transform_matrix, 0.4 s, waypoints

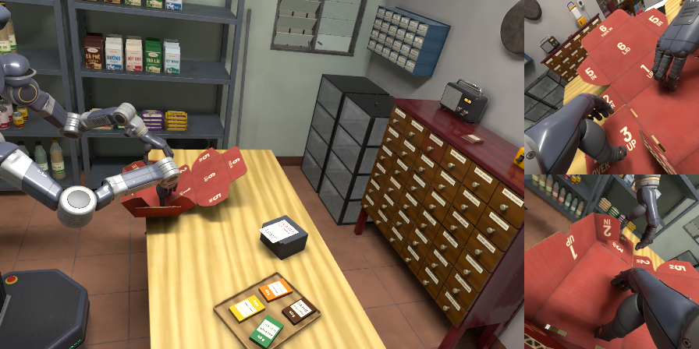R 566 -45 836, 1 1 -100, 5 100 1, 84, tips 15 -3 124, 21 97 125, 4 97 125, -13 97 121, -28 98 106. L 553 162 875, 7 -9 -99, -99 14 -9, 65, tips 15 -7 124, 21 -87 125, 4 -87 125, -13 -88 122, -28 -89 109. Base. Camera 506 -1276 1727, 28 81 -51, 96 -24 15
right matrix: -0.999 0.049 0.010 0.566 0.049 0.999 0.011 -0.045 -0.009 0.012 -1.000 0.836; gripper: 0.084; thumb: 0.015 -0.003 0.124; index: 0.021 0.097 0.125; middle: 0.004 0.097 0.125; ring: -0.013 0.097 0.121; little: -0.028 0.098 0.106
left matrix: -0.144 -0.987 0.074 0.553 -0.987 0.138 -0.087 0.162 0.076 -0.086 -0.993 0.875; gripper: 0.065; thumb: 0.015 -0.007 0.124; index: 0.021 -0.087 0.125; middle: 0.004 -0.087 0.125; ring: -0.013 -0.088 0.122; little: -0.028 -0.089 0.109
base: 0.000 0.000 0.000

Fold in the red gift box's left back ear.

right matrix: -0.999 0.048 -0.005 0.565 0.048 0.999 -0.023 -0.046 0.004 -0.024 -1.000 0.822; gripper: 0.088; thumb: 0.014 -0.002 0.125; middle: 0.002 0.105 0.126; little: -0.027 0.098 0.106
left matrix: -0.138 -0.983 -0.123 0.609 -0.966 0.161 -0.204 0.218 0.220 0.091 -0.971 0.855; ring: -0.013 -0.087 0.122
base: 0.001 0.000 0.000
